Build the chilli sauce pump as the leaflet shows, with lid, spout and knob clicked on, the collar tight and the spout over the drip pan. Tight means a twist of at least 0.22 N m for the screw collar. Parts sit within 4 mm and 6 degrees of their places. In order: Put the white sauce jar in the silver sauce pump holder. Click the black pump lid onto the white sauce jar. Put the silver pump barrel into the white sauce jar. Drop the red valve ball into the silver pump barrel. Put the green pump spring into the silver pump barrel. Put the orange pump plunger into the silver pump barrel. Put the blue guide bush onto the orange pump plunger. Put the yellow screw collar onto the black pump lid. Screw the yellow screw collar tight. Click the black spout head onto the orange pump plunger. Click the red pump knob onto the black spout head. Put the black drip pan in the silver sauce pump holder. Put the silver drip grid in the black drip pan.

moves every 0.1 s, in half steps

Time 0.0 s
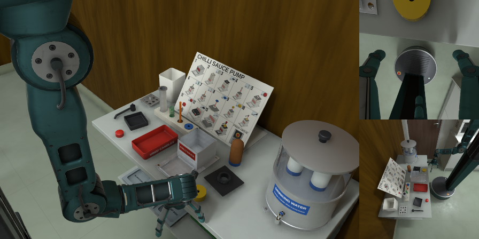C539 R497716394501600502533501406148t500416653i573542653m427542653e446634351

hold
R500484500t500506500i495497500m505497500
R500460500t500512500i490494500m510494500
R500436500t500506502i492496503m508496503
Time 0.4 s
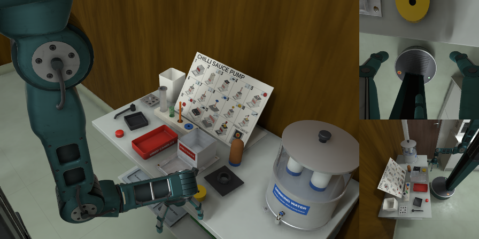C539 R497713394502600502533501406139t500422653i567539653m433539653e445634350

R500418500t500521503i472484503m528484503
R500418500t500500499i499499499m501499499
R500428500
R500452500t500493497i511506496m489506496
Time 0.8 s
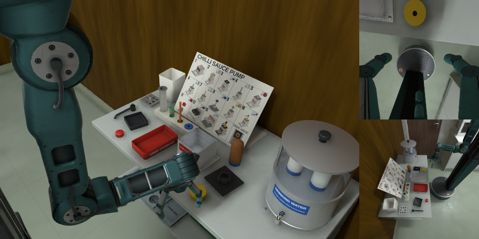C539 R497695394502600502533501406124t500427653i560535654m440535654e442634349

R500478500t500512501i483490500m517490500
Rt500501500i501501500m499501500
Ri505503499m495503499
hold
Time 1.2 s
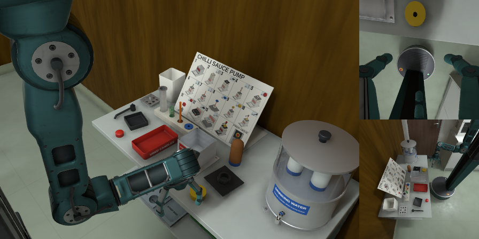C539 R497694394501600502533501406123t500429653i560534653m440534653e442634349

hold
B500500503
B500500509
B500500519
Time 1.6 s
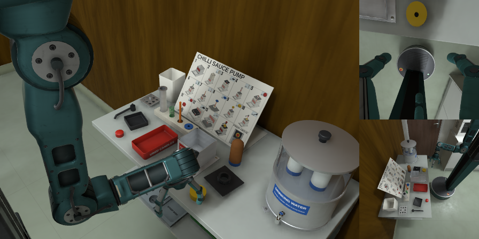C539 R496694395501600502535501406128t500428653i563536652m437536652e442634349

B500500528
R498500501 B500500537
B500500545
B500500553
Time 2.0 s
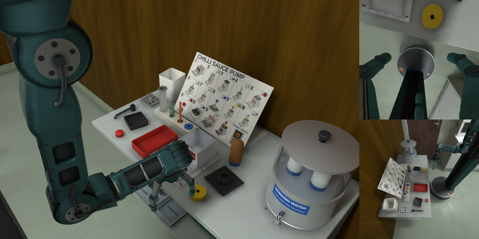C539 R489694402501600502545501411128t500428653i563536652m437536652e441634350

B500500559
B500500565
R498500501 B500500571
B500500577
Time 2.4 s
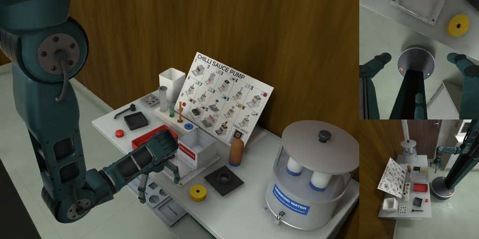C539 R477694411501600502561501421128t500428653i563536652m437536652e439634351

B500500581
B500500583
B500500585
B500500587
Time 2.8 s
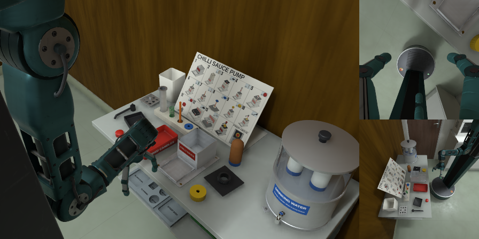C539 R458694419500600502578501438128t500428653i563536652m437536652e437634351

B500500586
B500500586
B500500584
B500500581
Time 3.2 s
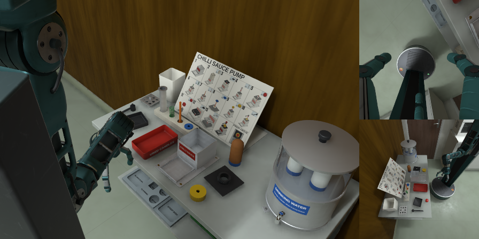C539 R439694422500600502591501459128t500428653i563536652m437536652e434634351

B500500577
B500500572
B500500568
B500500561
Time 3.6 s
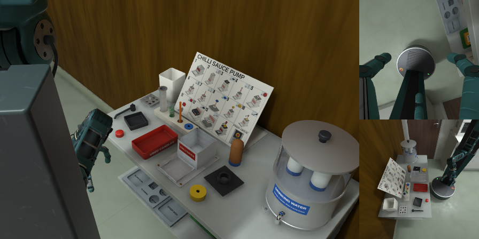C539 R424694422499600502597501476128t500428653i563536652m437536652e432634351

B500500554
B500500546
B500500538
R503500501 B500500529
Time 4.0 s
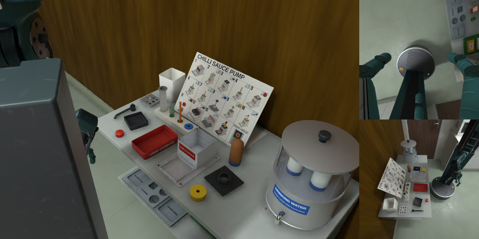C539 R412694419499600502600501491128t500428653i563536652m437536652e431634351

B500500521
B500500512
B502500504
B507500499
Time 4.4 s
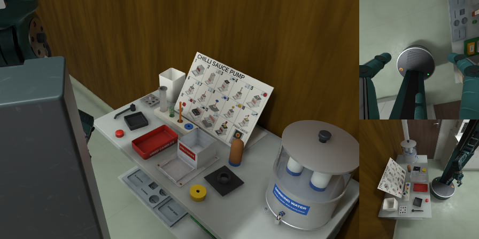C539 R410694419499600502600501494128t500428653i563536652m437536652e430634351

B516500499
B527500500
B536500500
B544500500
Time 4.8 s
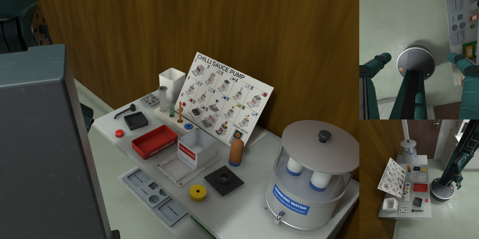C539 R407694430499600502600502494128t500428653i563536652m437536652e428634360

B551500500
B558500501
B563500501
B568500501
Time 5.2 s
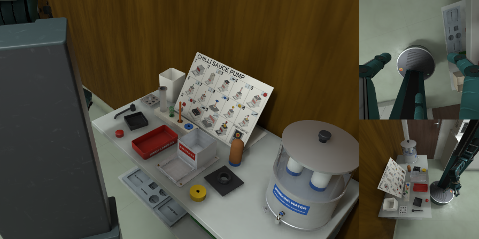C539 R401694450499600502600502494128t500428653i563536652m437536652e422634383

B571500501
B573500501
B573500501
B571500501
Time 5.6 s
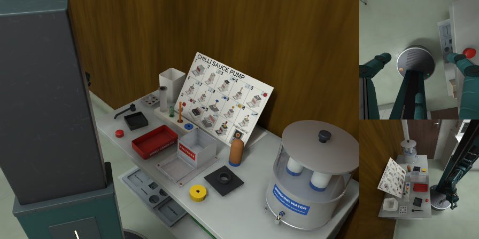C539 R392694483499600502600501494128t500428653i563536652m437536652e414634412

B569500501
B566500501
B562500501
B555500501
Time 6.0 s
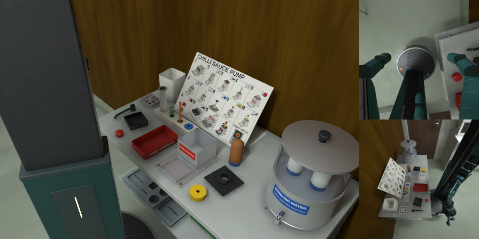C539 R386694506499600502600501495128t500428653i563536652m437536652e407634438

B548500501
B541500500
B532500500
B523500500
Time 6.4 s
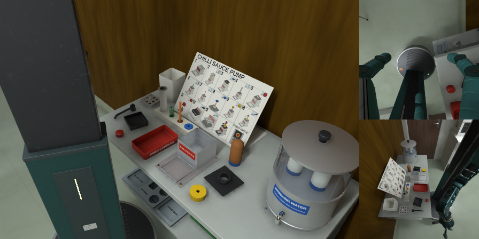C539 R381694525499600502600501495128t500428653i563536652m437536652e402634455

B513500500
B505500499
B500500493
B499500484
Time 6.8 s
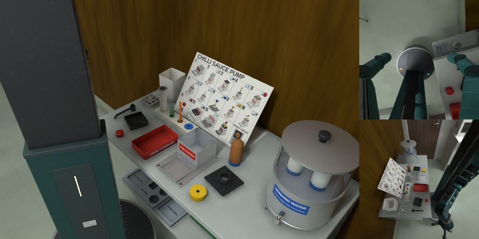C539 R381694527499600502600501494128t500428653i563536652m437536652e401634459

B500500473
R501500502 B500500464
B500500456
R501500502 B500500447
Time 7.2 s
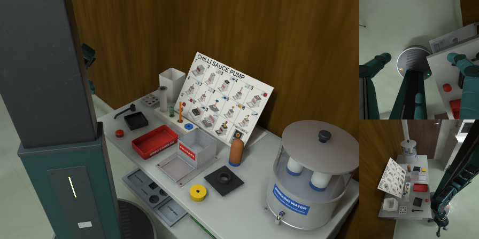C539 R390694529499600502599501483128t500428653i563536652m437536652e402634459

B500500440
B500500433
R502500499 B500500428
B500500423
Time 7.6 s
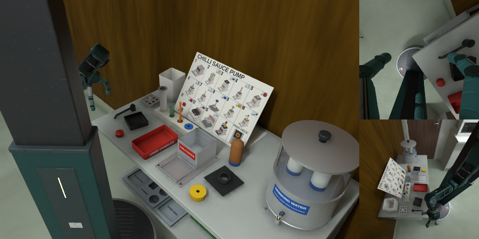C539 R404694530499600502594501467128t500428653i563536652m437536652e404634460

B500500419
B500500416
B500500415
B500500414
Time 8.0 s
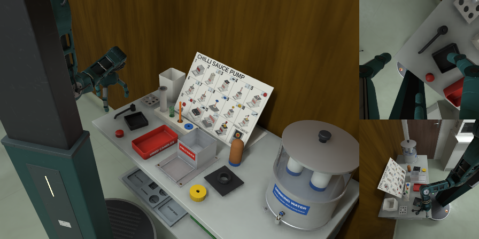C539 R426694528500600502582501443128t500428653i563536652m437536652e407634460

B500500415
B500500416
B500500420
B500500424
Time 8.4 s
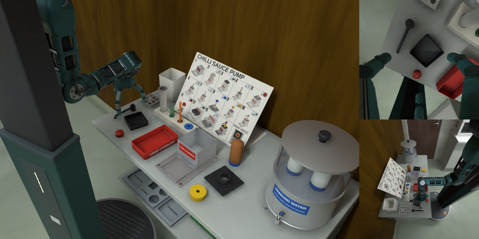C539 R444694521500600502566501425128t500428653i563536652m437536652e409634459

B500500429
B500500434
B500500441
B500500449
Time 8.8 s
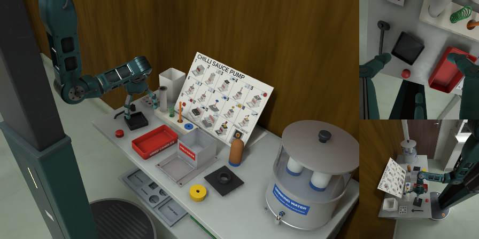C539 R457694513501600502551502414128t500428653i563536652m437536652e411634459

B500500458
B500500467
B500500476
R498500501 B500500485
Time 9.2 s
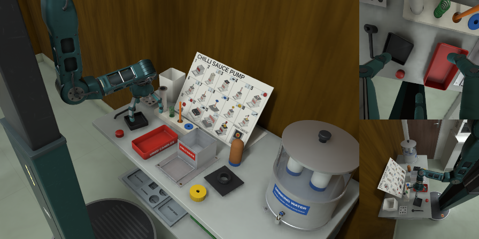C539 R462694508501600502543501410128t500428653i563536652m437536652e412634458

hold
hold
hold
R507490519503490492500 B500500500
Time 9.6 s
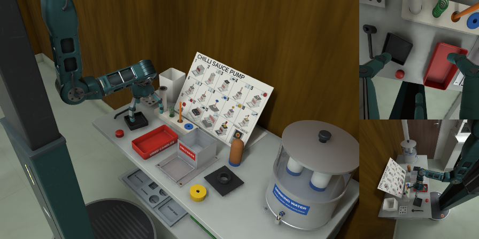C539 R462694508501600502543501410128t500428653i563536652m437536652e412634458

R515480535506476481500
R521474543509464469500
R519474542511454459500
R516472541511450454500
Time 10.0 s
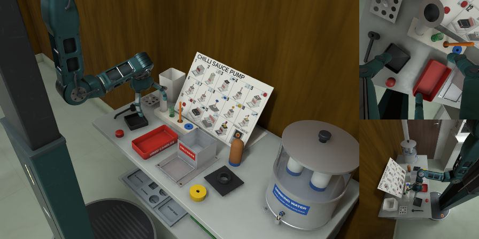C539 R467689517524596512566493425128t500428653i563536652m437536652e413634457

R514470538510448453500
R515468535510448453500
R517468534510448453500
R518466536507448452500
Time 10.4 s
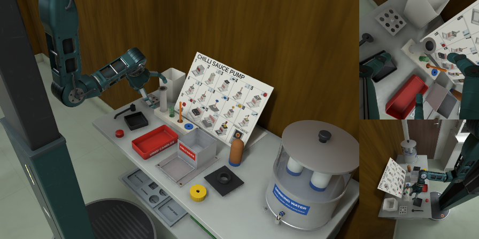C539 R471682525547583531583471452128t500428653i563536652m437536652e411633454

R516464537506448450500
R516462537505448448500
R517460534504448449500
R517458534504448449500
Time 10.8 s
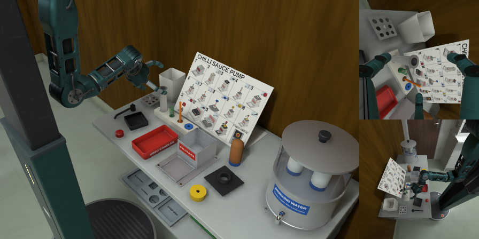C539 R475673533557562554579442482128t500428653i563536652m437536652e411633452

R517458534501450448500
R518456536500452446500
R518456536498452447500
R518456536495452446500
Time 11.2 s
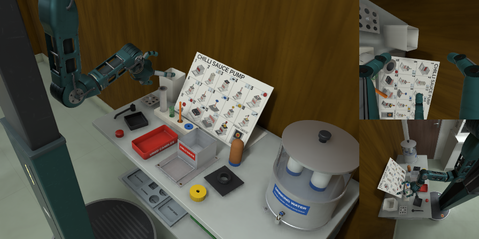C539 R478663541554541574554416507128t500428653i563536652m437536652e411633453

R518454536495454445500
R517454534492456444500
R517454534490456445500
R517454534490456445500
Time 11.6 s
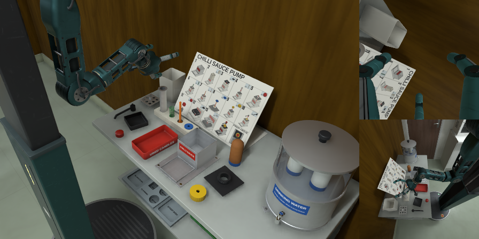C539 R481653549541526587512404524128t500428653i563536652m437536652e414634456

R517456534487458444500
R518456536487458442500
R516456537485458443500
R516458537482460442500
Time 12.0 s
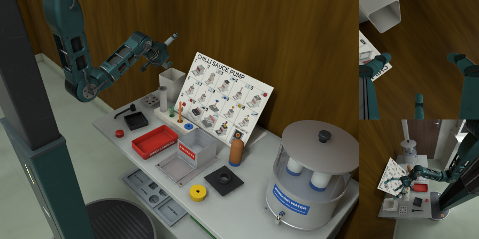C539 R484644557523523595464411530128t500428653i563536652m437536652e420634462

R514458538480462443500
R516462541480462443500
R517466543478462444500
R516478546475464445500
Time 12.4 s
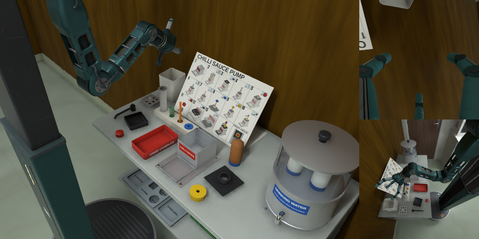C539 R487637565507531595425439526128t500428653i563536652m437536652e427634470

R515490548470464445500
R513508547466462450500
R510524542461462453500
R505536533458462456500
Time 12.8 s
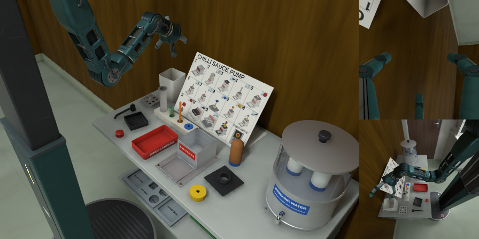C539 R490640574497554584404475513128t500428653i563536652m437536652e435631480

R504544525456462457500
R503548519455462460500
R502550517455462460500
R499550516453462461500
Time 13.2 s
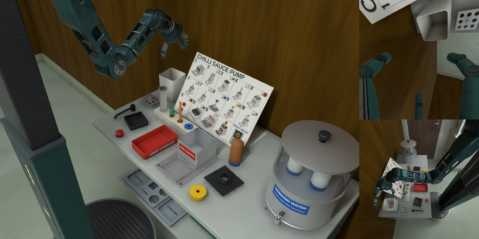C539 R490651578496579562401504488128t500428653i563536652m437536652e439628488

R497550513453460463500
R496548511452458466500
R498550510453460468500
R499558512451462478500
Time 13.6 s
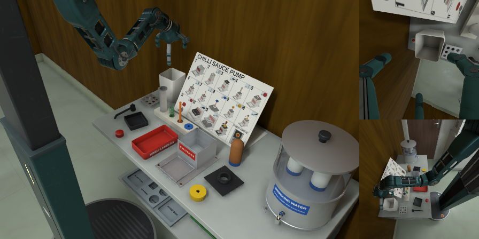C539 R490660579503594535410517460128t500428653i563536652m437536652e440625497

R499566512451468487500
R498568510455480500500
R497564508463490507500
R500538504477496507500
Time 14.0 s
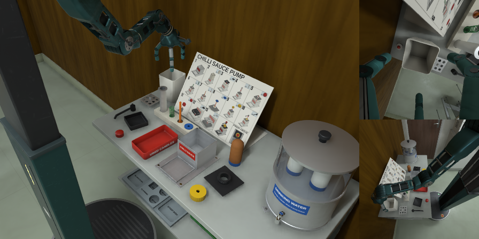C539 R490674580502600503419503442128t500428653i563536652m437536652e445617509

R500514500
hold
R498500496
hold
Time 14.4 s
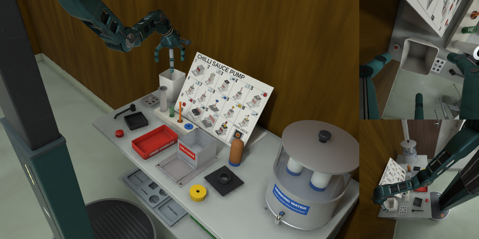C539 R490676580500600500419500441128t500428653i563536652m437536652e445615511

hold
R504518496501502502500
R511538490
R512556487501504502500
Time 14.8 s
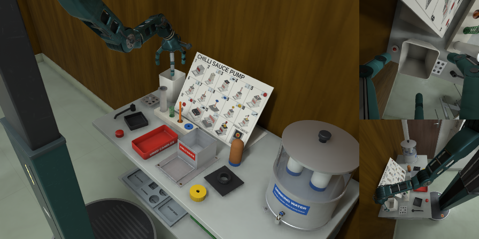C539 R491680579499600500418499442128t500428653i563536652m437536652e446615511

R509562491502504499500
R504562496
R501558497
R500544500
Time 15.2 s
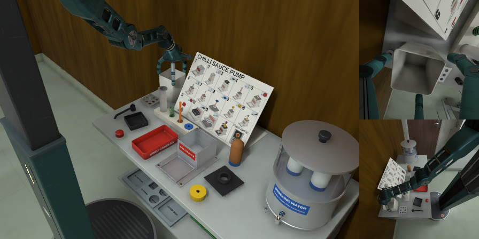C539 R492694578500600500418500443128t500428653i563536652m437536652e448612513

R500532500
hold
R500504500
R500500500
hold
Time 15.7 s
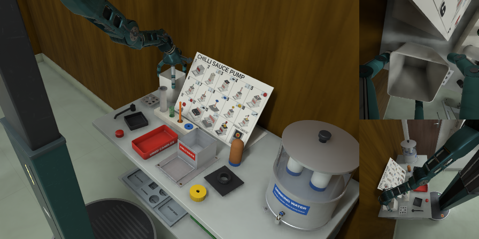C539 R492697578500600501417500444128t500428653i563536652m437536652e449610516

hold
Rt500504500i497498500m503498500
Rt500506500i492495500m508495500
Rt500507500i495497500m505497500
Rt500508500i500500501m505497500
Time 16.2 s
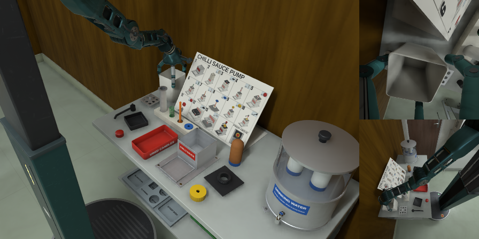C539 R492697578500600501417500443117t500433653i558534652m443533652e449610516

Rt500500501i494497501m506497501
Rt500509501i480489500m518490500
Rt500517500i467481497m529484498
Rt500523500i466481497m530483497
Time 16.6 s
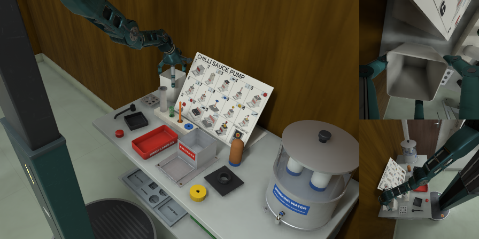C539 R492697578500600500417500444109t500432653i553531653m449529653e449610516

R500498500t500525499i472484497m525486497
R502488499t500526500
R500476500t500524500i474483497
R500464500t500522501i476484498m521487498
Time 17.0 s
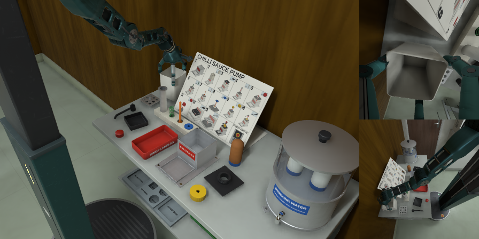C539 R492694578500600500417500444108t500432652i553531653m449529653e448612514

R499456498t500519501i480486499m518488499
R496444491499502503500t500517501i483487499m514490499
R491434482499506503500t500515501i485487500m512490500
R486418471497510504500i486487500m512490500
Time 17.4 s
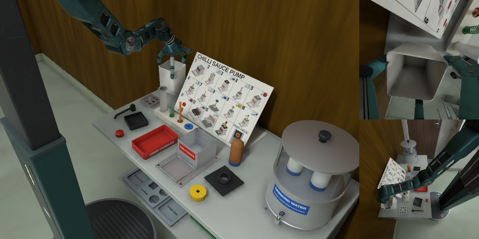C539 R491682575499600500416499446109t500432652i554531653m449529653e446616509

R481404462496512504500i486487500m511490500
R479396457496514506500t500518501i483485499m513488499
R475398454496514506500t500521501i481483499m516486499
R473406446495514507500i480481498m517485498
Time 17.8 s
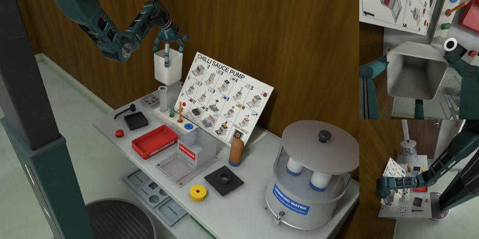C539 R486661566495600498411495454109t500433653i554531653m449529653e443621504

R475414437495514507500i480481498m516485498
R488434423496520504500t500519501i481481498m516486498
R503454411498526501500i482481499m515486499
R520476401497534499500t500518501i483481499m514486499
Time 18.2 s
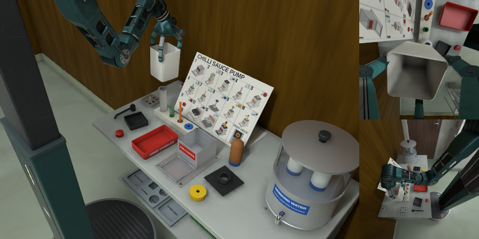C539 R483649552492600498406492466109t500432653i554531653m450529653e442624499

R535490395499542498500i484481499m513486499
R545500393499550498500i484481499m512487499
R546506392499552498500i484481499m512487499
R546512394496554497500t500517501i485481499m511487499
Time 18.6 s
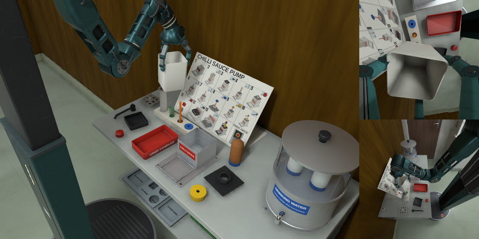C539 R492649528493600501400493503109t500432653i554531653m449529653e443627489

R544516395496554497500i485481499m511487499
R544520395498556496500i485481499m511487499
R544522395498556496500i485480499m511487499
R542526396497556495500i485480499m510487499
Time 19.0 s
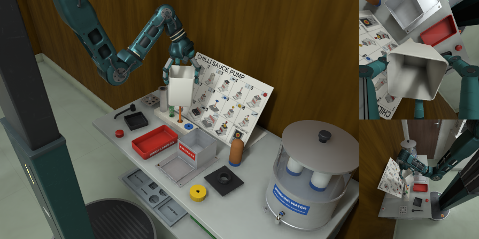C539 R501653506496600502409495542109t500432653i554531653m449529653e443630480

R543530398496556497500i486480498m510486499
R541536399496556497500i486480498m510486499
R540538402496556497500i486480498m509486499
R538542402496552497500i486480499m509486499
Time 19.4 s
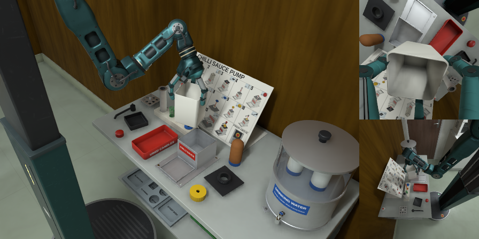C539 R509661485498600502433497574109t500432653i554531652m449529653e444630474

R538542407496546497500i487481499m508487499
R533538419496538497500t501516501i488482499m507487499
R527532437498528496500t501515501i488483499m506487499
R514518466499514498500t501515501i489484500m505487500
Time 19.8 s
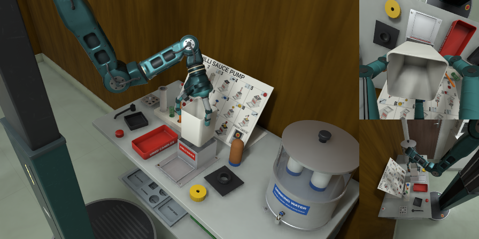C539 R516668471499600501452499588109t500432653i554531652m449529653e447630470

R505506488t501514501i489484500m504487500
Rt501513501i489485500m504488500
R498498501t501514501i489485500m504488500
Rt501515501i488484500m504487500
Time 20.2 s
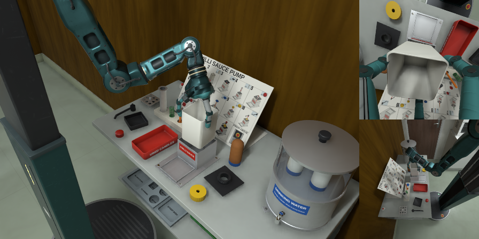C539 R516669469500600501454499589109t500433653i554531653m449529653e447630469

R496502504500506500500t501516501i488484500m504487500
R495508507500510500500t501516501i488483500m505487500
R495514507501510497500t501516501i487483500m505486500
R496520504502508499500t501516501i487483500m505486500
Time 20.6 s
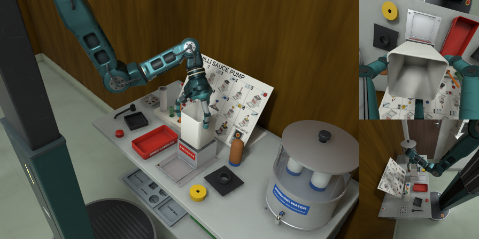C539 R515671470501600501459499591109t500433653i554531653m449529653e446630470

R497520504t501516501i486482499m505486499
R499516503500502500500t501517501i486482499m505486499
R500508500t501516501i486482499m505486499
Rt501515501i486482499m505486500
